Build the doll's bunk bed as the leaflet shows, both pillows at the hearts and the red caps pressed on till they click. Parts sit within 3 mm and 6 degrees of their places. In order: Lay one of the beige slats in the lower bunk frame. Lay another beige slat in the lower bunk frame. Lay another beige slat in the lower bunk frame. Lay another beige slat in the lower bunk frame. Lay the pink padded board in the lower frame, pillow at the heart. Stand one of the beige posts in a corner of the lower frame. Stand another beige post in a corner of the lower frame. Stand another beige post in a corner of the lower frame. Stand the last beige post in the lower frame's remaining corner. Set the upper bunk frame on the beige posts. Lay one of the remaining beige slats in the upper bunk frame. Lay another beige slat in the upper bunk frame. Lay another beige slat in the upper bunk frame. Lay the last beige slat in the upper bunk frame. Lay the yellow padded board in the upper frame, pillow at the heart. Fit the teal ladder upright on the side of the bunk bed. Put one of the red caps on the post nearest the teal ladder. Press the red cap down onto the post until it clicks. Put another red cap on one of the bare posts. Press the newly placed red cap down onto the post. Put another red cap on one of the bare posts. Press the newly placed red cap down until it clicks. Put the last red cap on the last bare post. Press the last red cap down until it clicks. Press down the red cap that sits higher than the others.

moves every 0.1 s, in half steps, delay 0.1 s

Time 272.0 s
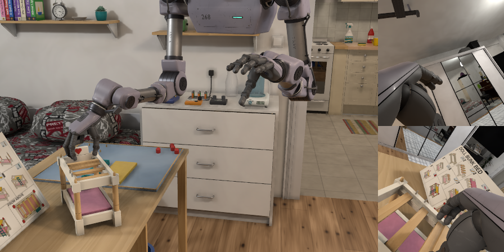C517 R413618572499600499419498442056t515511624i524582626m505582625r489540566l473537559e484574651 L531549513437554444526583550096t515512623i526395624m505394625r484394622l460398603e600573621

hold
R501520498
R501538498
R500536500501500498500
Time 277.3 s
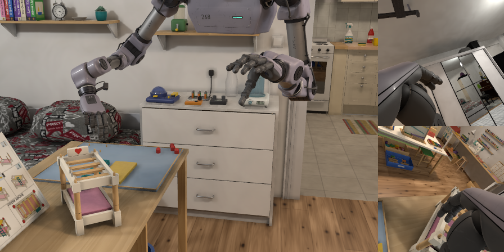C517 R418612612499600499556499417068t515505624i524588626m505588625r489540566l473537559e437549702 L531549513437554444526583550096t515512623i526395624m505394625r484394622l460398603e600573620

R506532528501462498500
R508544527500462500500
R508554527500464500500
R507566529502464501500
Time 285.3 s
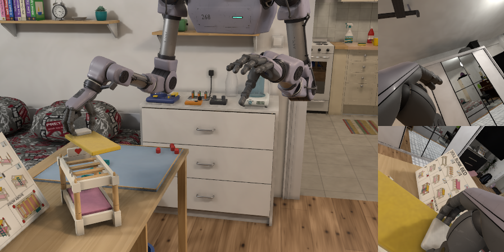C517 R408601587501600499421500438050t516514624i523579625m505578625r488542556l472540551e473574666 L531549513438554444526583550096t515512623i526395624m505394625r484394622l460398603e600573621

R495550482502526501500
R497560493
R499556497499506502500
R500532500t503541488
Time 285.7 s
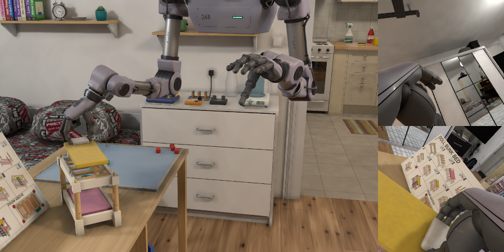C517 R407611583500600500411500454050t516514625i523579625m505578625r488542556l472540551e478575658 L531549513437554444526583550096t515512623i526395624m505394625r484394622l460398603e600573621

R502512501
hold
hold
R497512501497496498500
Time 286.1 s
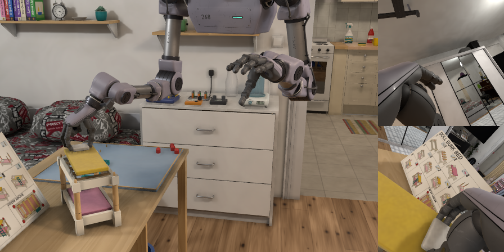C517 R407614583500600500411500454050t515514624i523579625m505578625r488542556l472540551e479575659 L531549513437554444526583550096t515512623i526395624m505394625r484394622l460398603e600573620

R497524501496496495500
R496526502496496495500
R497518501
R500516500
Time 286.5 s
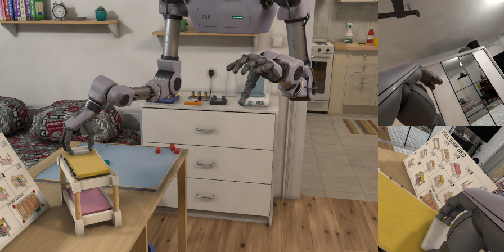C517 R406618583502600498412501452050t515514624i523579625m505578625r488542556l472540551e477575661 L531549513437554444526583550096t515512623i526395624m505394625r484394622l460398603e600573620

R500516500
hold
R500502500
hold
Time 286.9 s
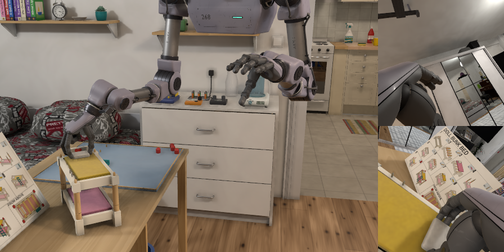C517 R406621583502600497412501452050t515514624i523579625m505578625r488542556l472540551e477575661 L531549513437554444526583550096t515512623i526395624m505394625r484394622l460398603e600573620

hold
Rt501522496i499490498m500489497
Rt499500500i500499500m500499500
Rt500499500i500501500m500501500
hold
R500502500t500501500i500501500m500501500
Rt501500500i500501500m500501500
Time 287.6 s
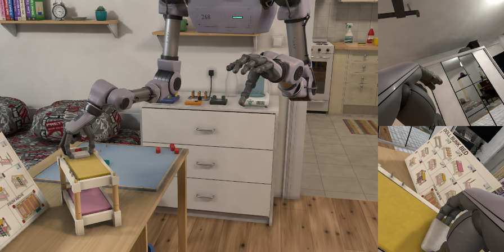C517 R407621583502600497412501452054t515511624i524580625m505580625r488542556l472540551e477575661 L531549513437554444526583550096t515512623i526395624m505394625r484394622l460398603e600573621

Rt500496500i500505500m500505500
Rt500492499i501508500m500509500r500498505l500499504
Rt500494500m500507500r500497506
Rt500498500i500503500m500503500r500498508l500499504
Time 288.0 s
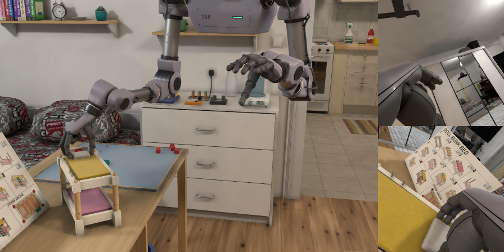C517 R407621583502600497412501452065t515506624i524587626m505587625r488541558l472539553e477575661 L531549513437554444526583550096t515512623i526395624m505394625r484394622l460398603e600573621

Ri500499500l500499505
Rt500502500m500499500r500500504
Rl500499504
Rm500499500
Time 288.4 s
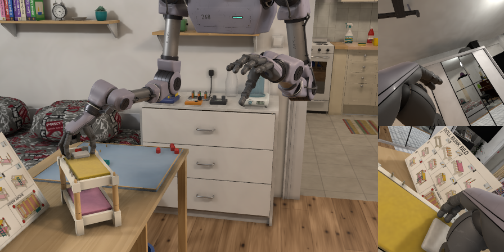C517 R406621583502600497412501452066t515506624i524587625m505588625r489540566l473538559e477575661 L531549513437554444526583550096t515512623i526395624m505394625r484394622l460398603e600573620

hold
R500488500
R500466500
R497452519498502499500
R496450553492508497500
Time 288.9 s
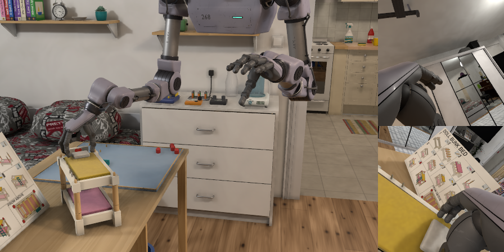C517 R407616584502600497412501452066t515506624i524587625m505587625r489540566l473538560e476575662 L531549513437554444526583550096t515512623i526395624m505394625r484394622l460398603e600573620

R494464588486516496500
R497486606483520493500
R497512606481520492500
R498532604480520494500
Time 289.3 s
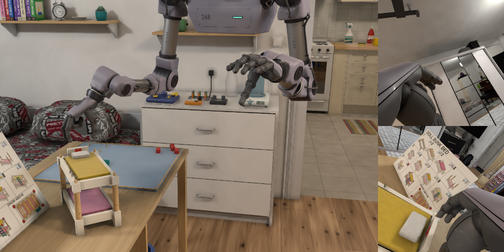C517 R405611601505599487407500462066t515506624i524587625m505587625r489540566l473538560e471571688 L531549513437554444526583550096t515512623i526395624m505394625r484394622l460398603e600573620

R498550593482518495500
R498564585484516494500
R496570574486514496500
R496570572488514497500
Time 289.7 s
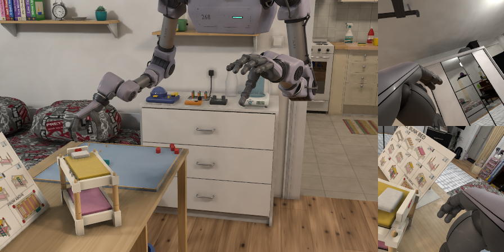C517 R405622619506596474403500474066t515506624i524587625m505587625r489540566l473538560e470561708 L531549513437554444526583550096t515512623i526395624m505394625r484394622l460398603e600573620

R498562564489512498500
R501550553492510497500
R501532534494506498500
R500516514
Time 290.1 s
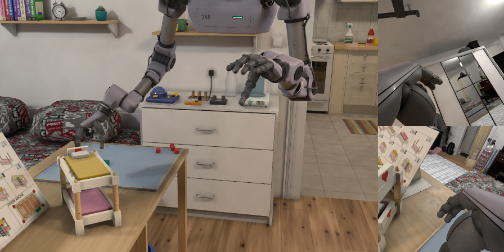C517 R404633631506594467402500482066t515506624i524587625m505587625r489540566l473538560e471558713 L531549513437554444526583550096t515512623i526395624m505394625r484394622l460398603e600573620

hold
hold
hold
hold
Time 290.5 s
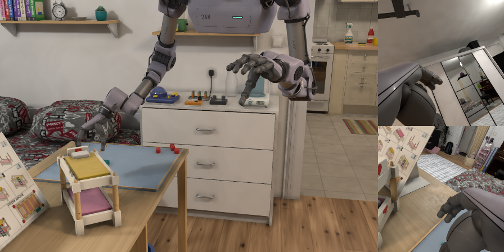C517 R404634632506594466402500482066t515506624i524587625m505587625r489540566l473538560e471558713 L531549513437554444526583550096t515512623i526395624m505394625r484394622l460398603e600573620

B501501499
B509504492
R500500500 B522510479
B537516466
B546520458
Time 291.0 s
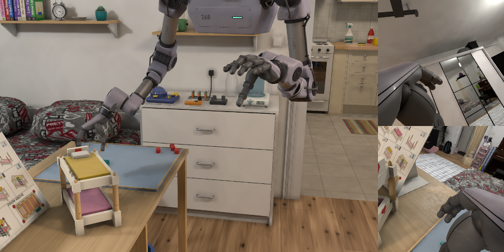C517 R403634632505594466401500486066t515506624i524587625m505587625r489540566l473538560e473558708 L526550508435554446528583549096t515512623i526395624m505394625r484394622l460398603e597573609

B548520457
B542517462
B530513473
B513506488
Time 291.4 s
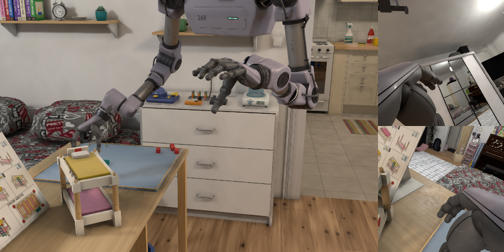C517 R399634626501594465400500498066t515506624i524587625m505587625r489540566l473538560e478558696 L507549489430554454534583545096t515512623i526395624m505394625r484394622l460398603e591573584

hold
hold
hold
hold
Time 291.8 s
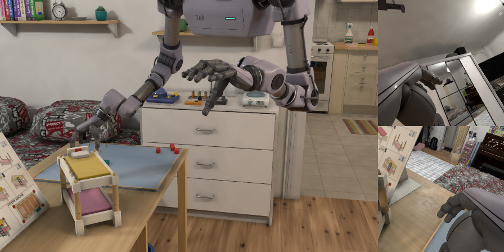C517 R399634627500594466400500499066t515506624i524587625m505587625r489540566l473538560e478558696 L505550489429554455534582545096t515512623i526395624m505394625r484394622l460398603e591573583

hold
hold
R498500503508494503500
R497500505516486506500
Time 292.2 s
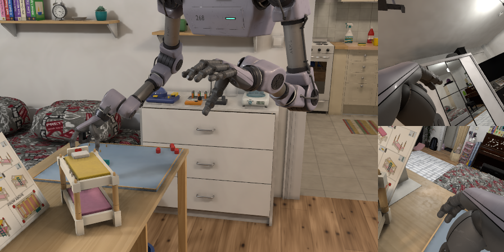C517 R399634627500595468400499497066t515506624i524587625m505587625r489540566l473538560e478558696 L505549489429554455534583545096t515512623i526395624m505394625r484394622l460398603e591573583

R493498507522480507500
R492498509525478509500
R491498511528474512500
R492500512531474511500
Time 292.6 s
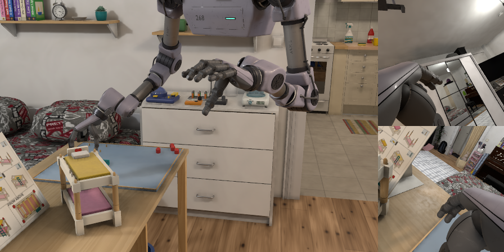C517 R398634629498599484402494481066t515506624i524587625m505587625r489540566l473538560e477558696 L505549489429554455534583545096t515512623i526395624m505394625r484394622l460398603e591573583

R492500512529474510500
R493500510529474510500
R492500512530474513500
R493500510528474512500
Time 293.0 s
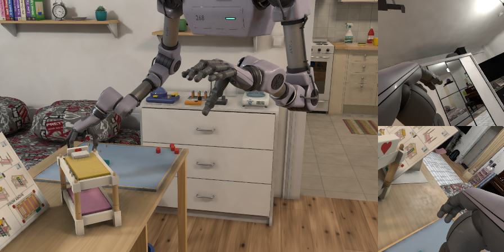C517 R396634632492600502407493464066t515506624i524587625m505587625r489540566l473538560e476559695 L505549489429554455534583545096t515512623i526395624m505394625r484394622l460398603e591573583

R493502510529474510500
R492502512529474510500
R492502512528474512500
R495500511528476512500
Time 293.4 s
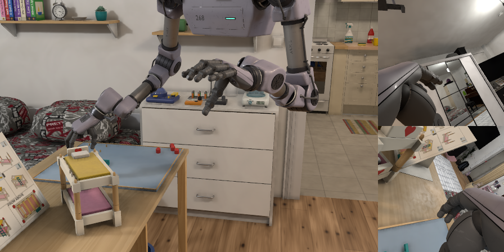C517 R394634635482596520416495446066t515506624i524587625m505587625r489540566l473538560e477560693 L505549488429554455534583545096t515512623i526395624m505394625r484394622l460398603e591573583

R495502511529476510500
R495502511529474510500
R492502512528474512500
R494502513528474512500
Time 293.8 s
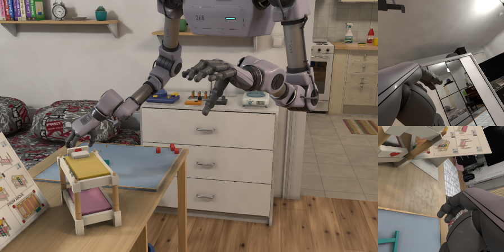C517 R392634638467587536429503430066t515506624i524587625m505587625r489540566l473538560e478561692 L505549489429554455534583545096t515512623i526395624m505394625r484394622l460398603e591573583

R494502513529474510500
R494504513529474510500
R494502513528474512500
R496504514528476512500
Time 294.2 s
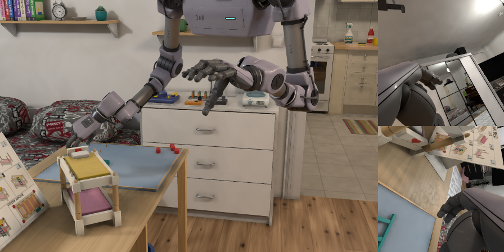C517 R390634641453576546443513419066t515506624i524587625m505587625r489540566l473538560e479562691 L505549489429554455534583545096t515512623i526395624m505394625r484394622l460398603e591573583

R494504516529476510500
R493504514529474510500
R493502514529474510500
R494502516528474512500
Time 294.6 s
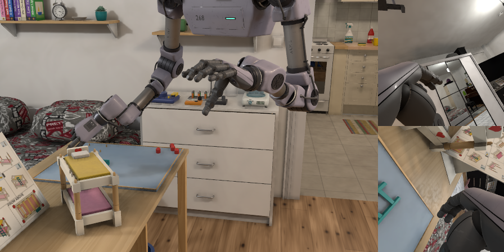C517 R388635645439561550456527414066t515506624i524587625m505587625r489540566l473538560e479562691 L505549489429554455534583545096t515512623i526395624m505394625r484394622l460398603e591573583

R494504516528474512500
R494504516529474510500
R494504516529474510500
R493504517528474512500
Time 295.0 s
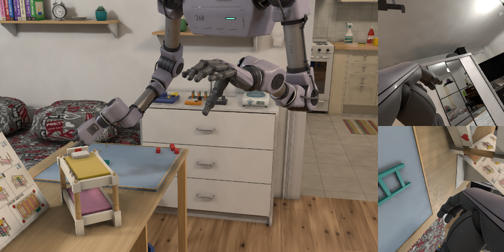C517 R387635648425545549470542414066t515506624i524587625m505587625r489540566l473538560e479561692 L505549489429554455534583545096t515512623i526395624m505394625r484394622l460398603e591573583

R493504517528474512500
R493504517529474510500
R493504517529474510500
R493504517529474510500
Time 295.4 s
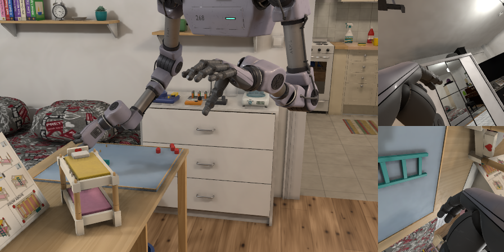C517 R385635651414529541481557420066t515506624i524587625m505587625r489540566l473538560e478560694 L505549489429554455534583545096t515512623i526395624m505394625r484394622l460398603e591573583

R493502517527476511500
R493504517529474510500
R494504516529474510500
R496504517529474510500
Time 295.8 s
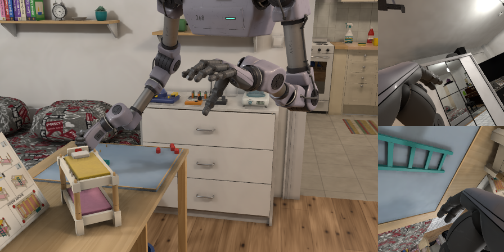C517 R383635654405515529490572431066t515506624i524587625m505587625r489540566l473538560e475558696 L505549489429554455534583545096t515512623i526395624m505394625r484394622l460398603e591573583

R497502515529476510500
R498502513529476510500
R498502511529476510500
R499502512531474508500
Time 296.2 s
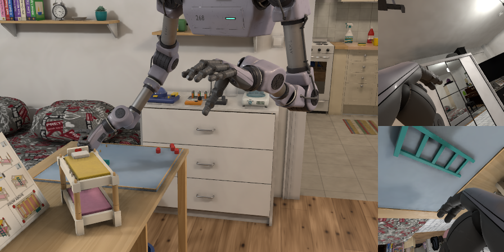C517 R382635656401504516494583444066t515506624i524587625m505587625r489540566l473538560e474557697 L505549489429554455534583545096t515512623i526395624m505394625r484394622l460398603e591573583

R501502510531474508500
R502502508529476510500
R501502506529476510500
R504502505531476508500
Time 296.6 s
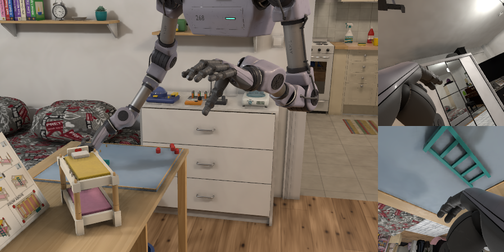C517 R383635657400494496496594465066t515506624i524587625m505587625r489540566l473538560e472555699 L505549489429554455534583545096t515512623i526395624m505394625r484394622l460398603e591573583

R504500505532476509500
R505500503532478509500
R505500503532478509500
R506500502531476508500
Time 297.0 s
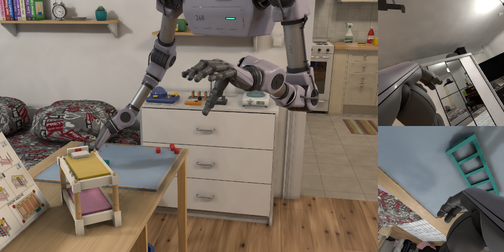C517 R384635657403491480494599484066t515506624i524587625m505587625r489540566l473538560e471554700 L505549489429554455534583545096t515512623i526395624m505394625r484394622l460398603e591573583

R505500503531476508500
R505500503531478508500
R506500502531478508500
R506500502531476508500
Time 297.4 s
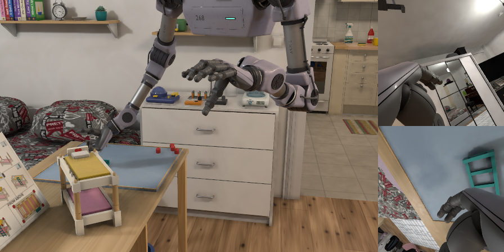C517 R385635657408491462489599505066t515506624i524587625m505587625r489540566l473538560e471552701 L505549489429554455534583545096t515512623i526395624m505394625r484394622l460398603e591573583

R505500503532476509500
R505500503532476509500
R507502504531476511500
R506502506529478510500
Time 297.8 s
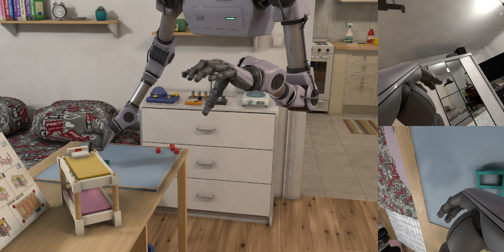C517 R386635657417496445479595524066t515506624i524587625m505587625r489540566l473538560e470551703 L505549489429554455534583545096t515512623i526395624m505394625r484394622l460398603e591573583

R507502507531478508500
R508502506529478507500
R505502503518486505500
hold
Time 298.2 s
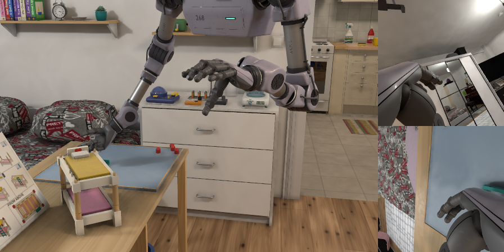C517 R388636657426503433469587539066t515506624i524587625m505587625r489540566l473538560e469549705 L505549489429554455534583545096t515512623i526395624m505394625r484394622l460398603e591573583

hold
R502504504509490504500
R507506507522480507500
R509508511529476507500
